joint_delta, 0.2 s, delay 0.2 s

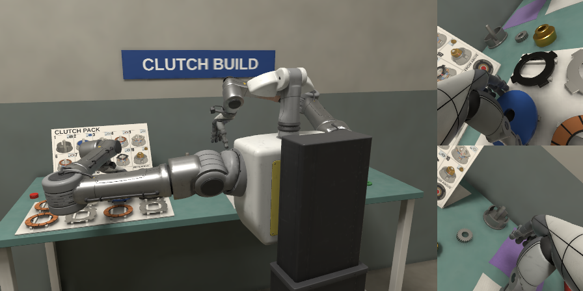R joints 101 42 -65 102 -108 94 -99, 563 16 213, 0 0 -100, 100 0 0, 104, tips 9 -10 133, 25 112 135, 7 113 135, -11 113 131. L joints 24 83 -19 110 98 -61 -19, 576 444 36, 0 0 -100, -69 72 0, 103, tips 10 1 135, 25 -120 131, 8 -116 134, -11 -122 127. Torso joints 646. Base. Camera -757 542 564, 90 -36 -25, -37 -93 0

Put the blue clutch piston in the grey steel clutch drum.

L511508508500513488503485t503480503i500500500m500518501r500500499 B500500500
